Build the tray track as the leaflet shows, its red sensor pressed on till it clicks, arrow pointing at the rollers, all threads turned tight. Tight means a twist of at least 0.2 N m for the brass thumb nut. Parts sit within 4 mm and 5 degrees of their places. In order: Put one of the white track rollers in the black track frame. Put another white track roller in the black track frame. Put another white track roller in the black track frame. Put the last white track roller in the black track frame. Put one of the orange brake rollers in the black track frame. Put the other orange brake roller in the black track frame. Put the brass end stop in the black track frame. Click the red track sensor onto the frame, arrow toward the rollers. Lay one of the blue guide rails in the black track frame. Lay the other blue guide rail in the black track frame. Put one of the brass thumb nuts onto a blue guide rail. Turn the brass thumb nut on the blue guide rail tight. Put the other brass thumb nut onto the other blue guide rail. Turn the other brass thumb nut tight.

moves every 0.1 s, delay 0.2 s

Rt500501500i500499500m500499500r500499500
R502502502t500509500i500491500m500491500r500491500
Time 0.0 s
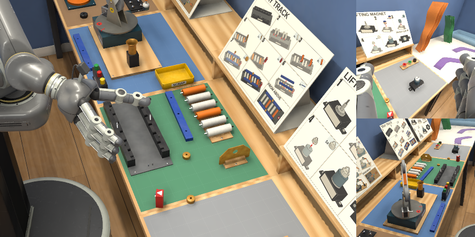C543 R472707465589529465465497406152t500408676i530590678m500590678r470590678e365635559

R505505506t500512500i500488500m500488500r500488500
R505505506t500511499i500489499m500489499r500489499
Rt500508499i500490499m500490499r500490499
Rt500507500i500489500m500489500r500489500
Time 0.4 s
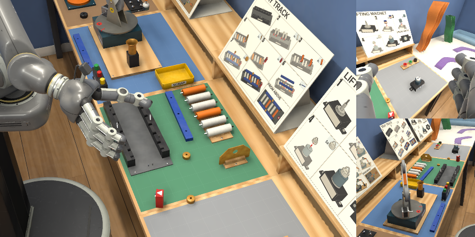C543 R473709467589529465465496406137t500418676i530578678m500578678r470578678e365635559

Rt500507500i500488500m500488500r500488500
Rt500507500i500488500m500488500r500488500
Rt500507500i500488500m500488500r500488500
R501501500t500508499i500488500m500488500r500488500
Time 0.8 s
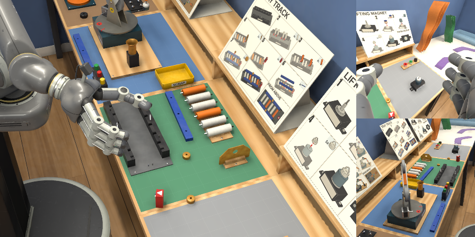C543 R473709467589529465465496406116t500426676i530565678m500565678r470565678e365635559

R502502502501499501500t500508499i500488500m500488500r500488500
R505504505501498502500t500509499i500488500m500488500r500488500
R508507509502497502500t500510500i500488500m500488500r500488500
R512510513503496503500t500511500i500488500m500488500r500488500
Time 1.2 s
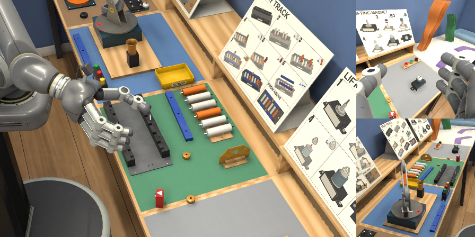C543 R474709467589530467466497406096t500434676i530553678m500553678r470553678e365635559

R515513516504494505500t500511500i500488500m500488500r500488500
R517516519504493506500t500511500i500488500m500488500r500488500
R518520523505492508500t500512500i500488500m500488500r500488500
R519522526505492509500t500512500i500488500m500488500r500488500
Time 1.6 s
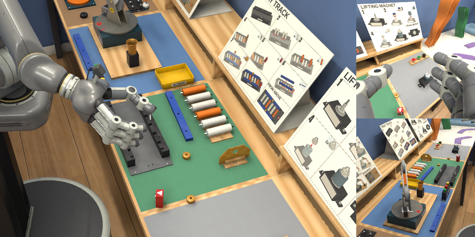C543 R481716475589538476474500403068t500446676i530538678m500538678r470538678e368635556

R520524529505491510500t500512500i500494500m500494500r500494500
R519526531505491511500t500512500i500495500m500495500r500495500
R518528532505491512500t500512500i500496500m500496500r500496500
R517529533504491513500t500512500
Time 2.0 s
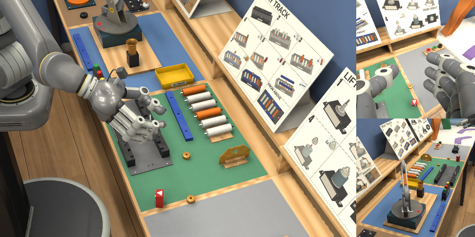C543 R489727488585553491487505401045t500459676i530528678m500528678r470528678e374634552

R516529534503491514500t500505500i500499500m500499500r500499500
R516529534502491514500t500505499i500496499m500496499r500496499
R514529534501492513500t500502500i500499500m500499500r500499500
R513529532499492513500t500505500
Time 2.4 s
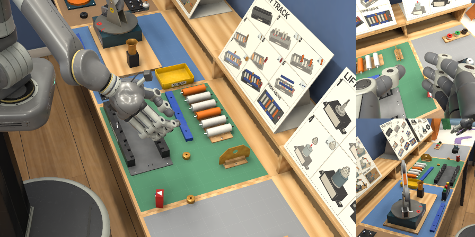C543 R496740503572569505499508400033t500469676i530524678m500524678r470524678e382635548

R513527531498493513500
R513526530497494512500t500506498i500497499m500497499r500497499
R513524530496494511500t500502500i500501500m500501500r500501500
R513522529495494509500e525505504
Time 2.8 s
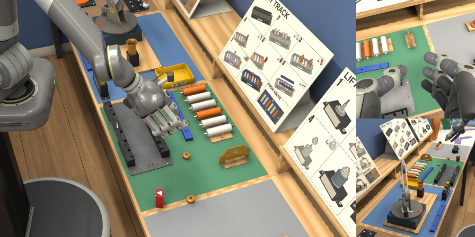C543 R501751515559580510507507400028t500472676i530523678m500523678r470523678e390636546

R514520528494494508500e524505506
R515518528494494507500e523506505
R515516526494495505500e521506504
R515514527494495503500e519506505
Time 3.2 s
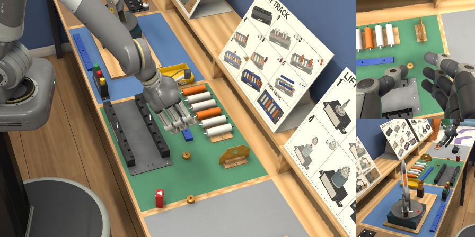C543 R508762529545589508517500401027t500474676i530524678m500524678r470524678e403639547

R515513527495495502500e518506506
R515512526495496501500e517506507
R513511524496496501500e515506507
R512508523496496500500e513506507
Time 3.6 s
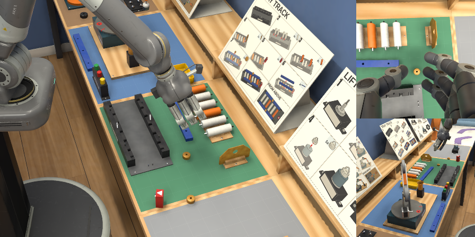C543 R514768541541591503524492403027t500474676i530524678m500524678r470524678e411641549

R511507522497496499500e511505507
R510506520498497499500e509504506
R508505516498498499500e508504505
R506504512498498499500e506503503
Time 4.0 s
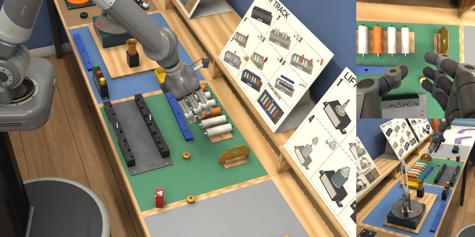C543 R519772551541591501530488405027t500474676i530524678m500524678r470524678e416644552

R504502510
R502501506500499500500
hold
R500500500
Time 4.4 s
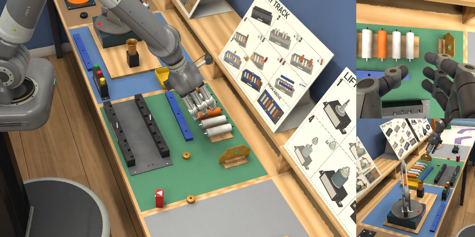C543 R521773555542591500532486406027t500474676i530524678m500524678r470524678e418645554

hold
hold
R511504503501499504500
R522509505503499508500
R529520506504499512500
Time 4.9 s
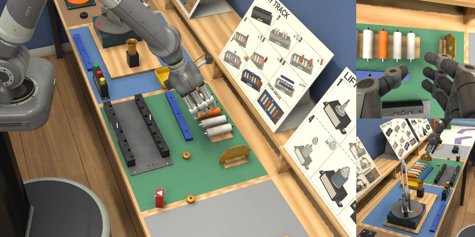C543 R522773555541591501532486406027t500474676i530524678m500524678r470524678e421646553

R528526506505499513500
R523523505506499514500
R517518503506498515500
R513515502506498515500
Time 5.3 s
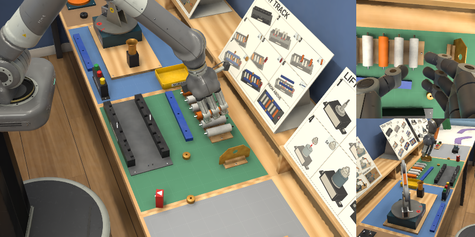C543 R533782558524597508535499406027t500474676i530524678m500524678r470524678e439659550

R511515502505499514500
R508518501504499511500
R505519500502499507500
R502512500
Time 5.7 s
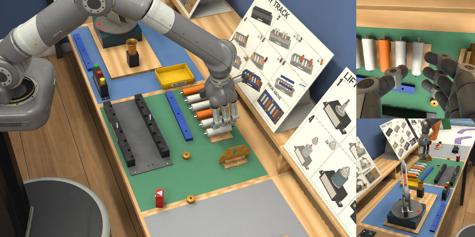C543 R538789559501599516535514408027t500474676i530524678m500524678r470524678e453674548

hold
hold
hold
R500507500501501500500
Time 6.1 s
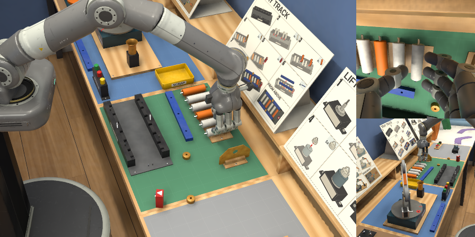C543 R539793559497599517535517408027t500474676i530524678m500524678r470524678e455677547

R499513500
R499517500
R500517500
R500515500
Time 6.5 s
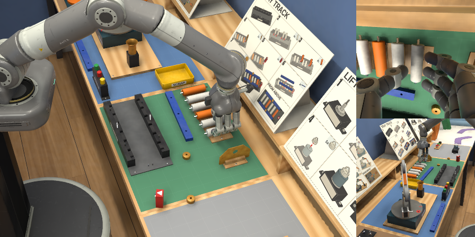C543 R539796559497598518535517408027t500474676i530524678m500524678r470524678e456678547

R500511500
R500506500
hold
hold
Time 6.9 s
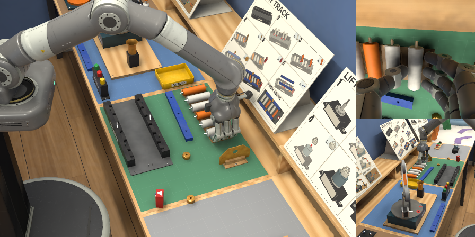C543 R539803559497598518535518408027t500474676i530524678m500524678r470524678e458681547

Rt500499500i500496500m500496500r500496500
hold
Ri500495500m500495500r500496500
Ri500495500m500495500r500501500
Ri500501500m500500499r500501500
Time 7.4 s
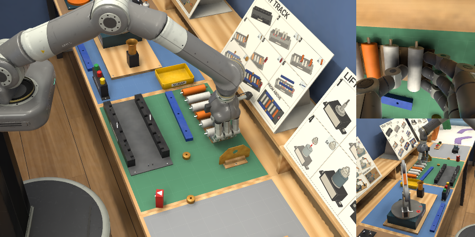C543 R539803559497598518535517408025t500473676i530521678m500521678r470521678e458682547

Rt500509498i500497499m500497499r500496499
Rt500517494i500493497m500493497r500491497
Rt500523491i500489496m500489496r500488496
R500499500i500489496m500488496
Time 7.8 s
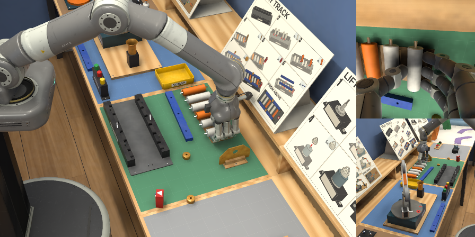C543 R539803559497598518535518408023t500474675i530520678m500521678r470521678e458681547

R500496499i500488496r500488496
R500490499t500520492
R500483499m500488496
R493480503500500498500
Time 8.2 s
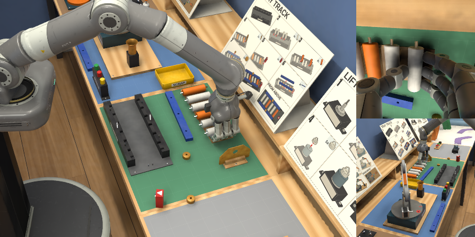C543 R539802559497598518535518408021t500476675i530520678m500520678r470520678e458681547

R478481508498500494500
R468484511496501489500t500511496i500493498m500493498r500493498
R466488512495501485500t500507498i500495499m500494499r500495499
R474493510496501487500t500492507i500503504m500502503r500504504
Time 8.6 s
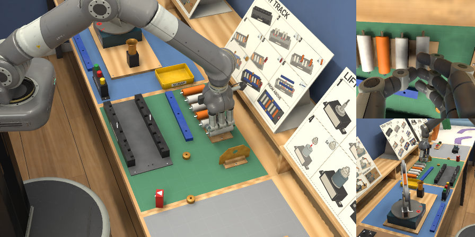C543 R531793562507599515535512407000t500492669i530508674m500511675r470509674e447667549

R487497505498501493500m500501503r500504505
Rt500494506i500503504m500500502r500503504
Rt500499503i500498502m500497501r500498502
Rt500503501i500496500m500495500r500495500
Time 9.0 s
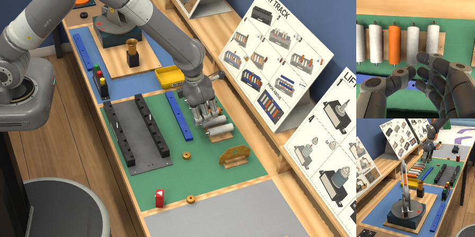C543 R525791565520597511535504406003t500486675i530511678m500513678r470512678e438658552

R500499500500500500500t500499500i500503500m500501500r500502500
R507496498t500489500i500513500m500511500r500512500
R516490495t500486500i500516500m500514500r500516500
R524492493501499503500
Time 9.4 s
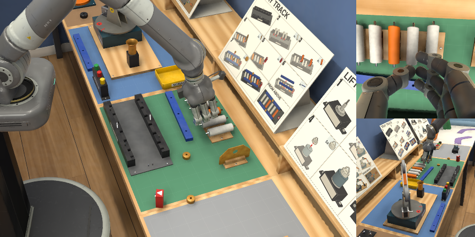C543 R526791564520597511535504406004t500485676i530512678m500512678r470512678e438658552

R528498492502499508500
R527505492503499512500
R522508494504499513500
R513512496504499510500
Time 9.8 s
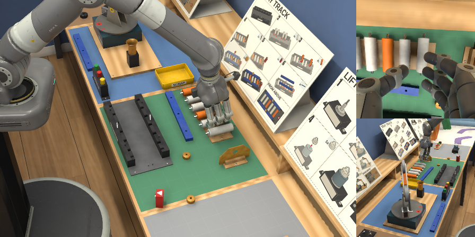C543 R537789561509599514536510407026t500474676i530524678m500523678r470524678e448667550

R507516498502499506500
R503513499501499503500
hold
R500500500
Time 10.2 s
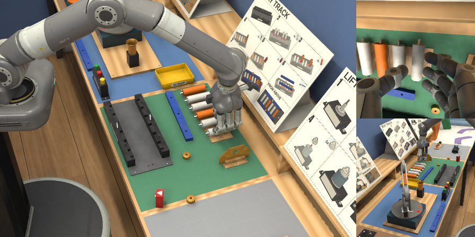C543 R540795560497598517535517408027t500474676i530524678m500524678r470524678e456679548

hold
hold
R500506500
R499515500500501500500
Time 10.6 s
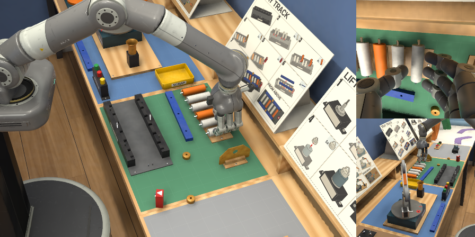C543 R541795560497598518535517408027t500474676i530524678m500524678r470524678e456679548

R499519500
R500517500
R500510500
R500504500
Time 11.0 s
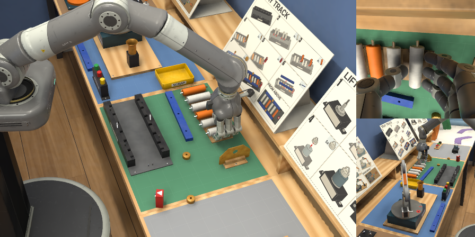C543 R540802560497598518535517408027t500474676i530524678m500524678r470524678e458682548

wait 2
Ri500495500m500495500r500495500
hold
Ri500495500m500495500
Rt500501500i500499500m500499500r500499500
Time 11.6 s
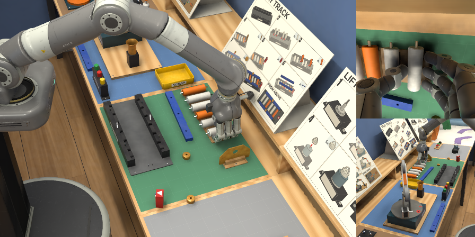C543 R540803560497598517535517408025t500474676i530522678m500522678r470522678e459683548

Rt500511496i500496498m500495498r500496498
Rt500519493i500492497m500491497r500492497
Rt500524490i500488495m500488495r500489496
R500497500
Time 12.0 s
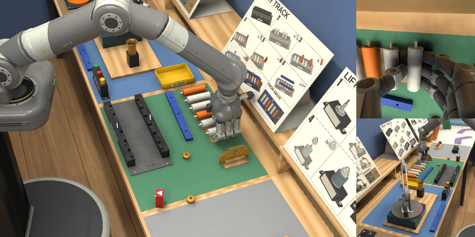C543 R540803560497598518535517408022t500475675i530520678m500520678r470520678e459683548

R500493500t500522491i500488496r500489496
R500485500
R495480502499500499500m500488496
R482480506498500495500
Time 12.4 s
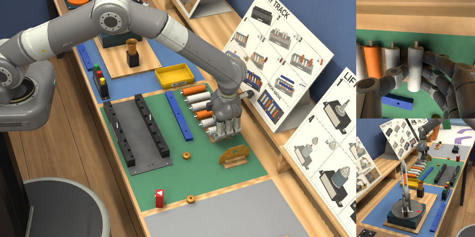C543 R540801560497598518535517408021t500476675i530520678m500520678r470520678e458682548

R470483511497501491500
R466487511496501487500
R468491511495501484500
R468493511495502483500
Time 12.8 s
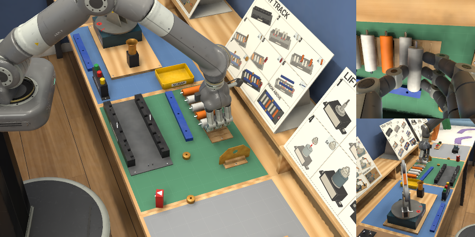C543 R530793564511599513536509407021t500476675i530520678m500520678r470520678e445664551

R465493512495502483500
R458493514496501485500
R453492516498500489500
R450492517
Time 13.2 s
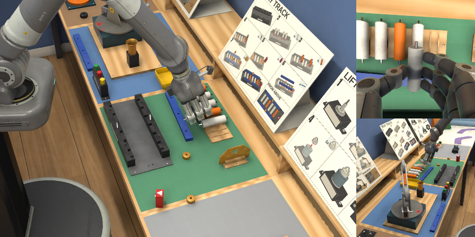C543 R515790569535593506534494406021t500476675i530520678m500520678r470520678e427649558

R449493518501500502500
R450495519501500506500
R451496518501499509500
R453497517501499513500
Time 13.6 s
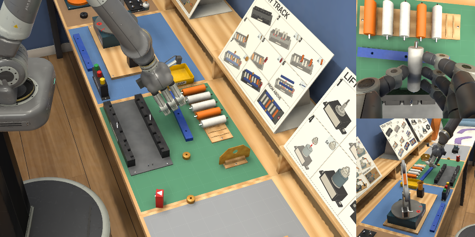C543 R495787576538592507533493406021t500476675i530520678m500520678r470520678e414643562

R457498516502499517500
R463500514503499519500
R466501513504499519500
R462506515505498517500
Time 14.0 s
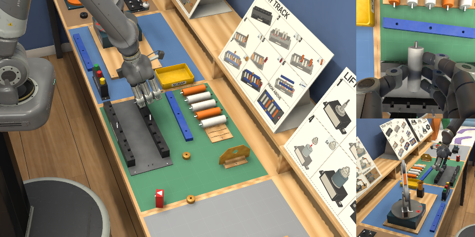C543 R473786584516598510535504406021t500476675i530520678m500520678r470520678e404639562

R461512515506498513500
R472519510504499508500
R486522505
R495514502501500501500
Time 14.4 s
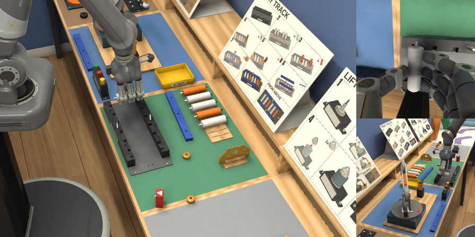C543 R457791590498599516535516408021t500476675i530520678m500520678r470520678e407640562

R499504501
hold
R500500500
R500501500
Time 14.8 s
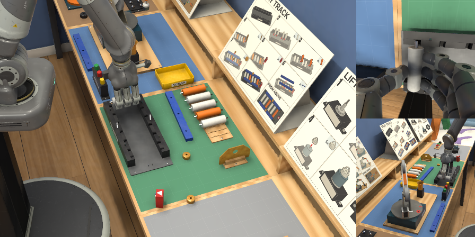C543 R456794590497599517534517408021t500476675i530520678m500520678r470520678e410641563

R500505499500500501500e509503497
R500510499500499502500e514506497
R500511499e513506499
R499510500e511505501
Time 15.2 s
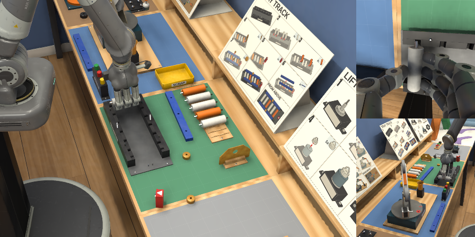C543 R456796590496598517534517408021t500476675i530520678m500520678r470520678e411642562

R499508500e509504501
R500507500e507504501
R500504500
hold
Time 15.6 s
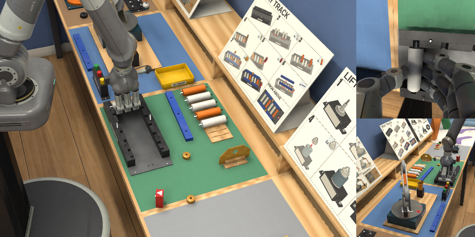C543 R456801590495598517535518408021t500476675i530520678m500520678r470520678e417644562

hold
Rt500515495i500492497m500491497r500492497
Rt500504499i500498499m500497499r500498499
R500499500t500499500i500501500m500501500r500501500
R500489500t500499500i500501500m500501500r500501500
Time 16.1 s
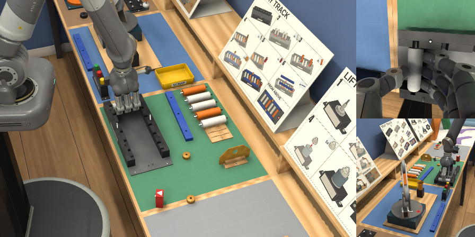C543 R456801590496598517535518408022t500475675i530520678m500520678r470520678e417644562

R504480499m500501500r500501500
R517479496499500498500
R531483493497501496500
R537488491496501491500t500501500i500502500m500502500r500502500
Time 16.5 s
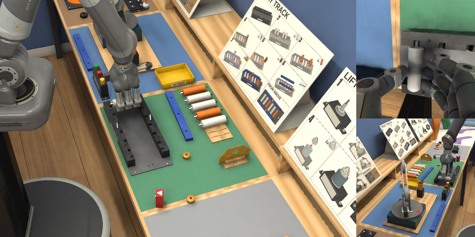C543 R459794589497599517535517408025t500474675i530521678m500522678r470522678e412642562

R536492491496501486500
R533493492496501483500t500500501m500502500
R533494492497501483500
R537495491498501483500t500499500i500501500
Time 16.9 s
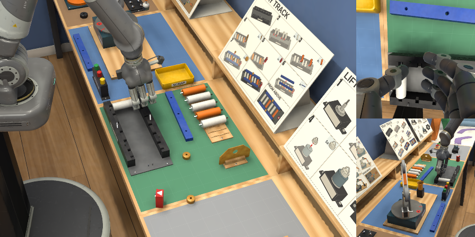C543 R473790585512599512535507407025t500475675i530523678m500523678r470523678e410641563

R541496489499501485500
R545496488499501489500
R548496487499501493500
R549498488500500497500
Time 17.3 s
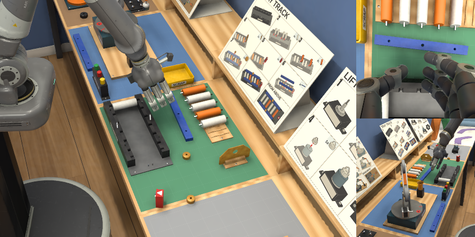C543 R493788581535593508534496406027t500474676i530524678m500524678r470524678e413643564

R548499488500500502500
R544499489501499509500
R538500491503499514500
R534502491504499516500
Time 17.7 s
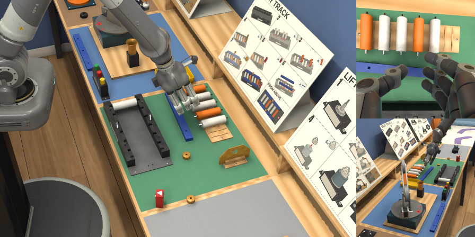C543 R514787576530595509535498406027t500474676i530524678m500524678r470524678e426649561

R532503491504499516500
R533506492504498516500
R532510493504498514500
R524517494503499509500
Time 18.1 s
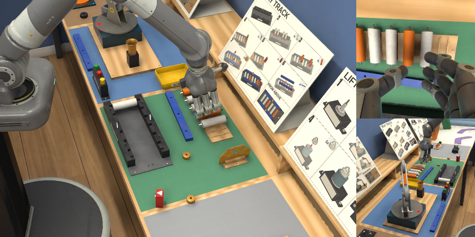C543 R528789572506599515536512407027t500474676i530524678m500524678r470524678e444663557

R514520496502500504500e521526492
R506513499
hold
hold
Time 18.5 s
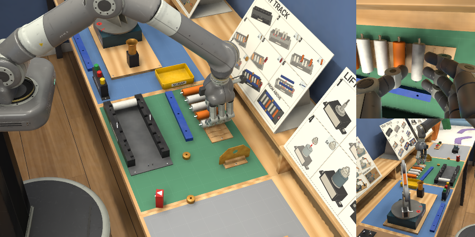C543 R535796570496598518535518408027t500474676i530524678m500524678r470524678e454675554

R500499500
R500501500
R500507500
R499515501
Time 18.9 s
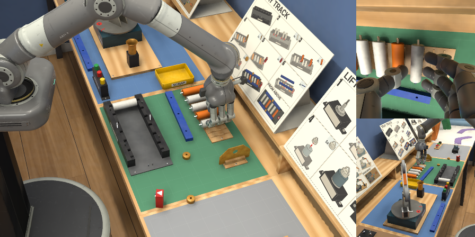C543 R535796570497598518535518408027t500474676i530524678m500524678r470524678e454675554

R499518500499500500500
R499516500
R500508500
R500503500
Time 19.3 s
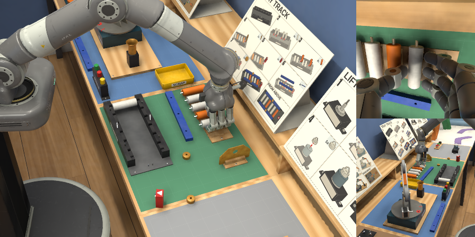C543 R535802570497598517535517408027t500474675i530524678m500524678r470524678e456678555

hold
Rt500500501
Rt500498501i500497500m500496500r500498500
Ri500495500m500495500r500496500
Rm500495500
